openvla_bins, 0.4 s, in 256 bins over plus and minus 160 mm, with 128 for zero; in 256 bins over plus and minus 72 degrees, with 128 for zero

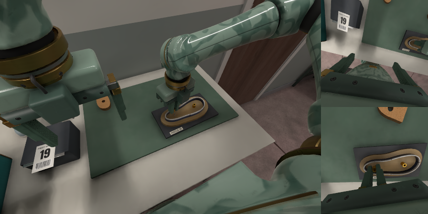R 46 5 482, 0 61 80, 81 -46 35, 11. L -128 32 243, 0 62 79, 90 -34 27, 110. Camera 453, 0 -62 -79

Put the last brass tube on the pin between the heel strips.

132 132 128 128 129 130 0 128 128 128 128 128 128 255
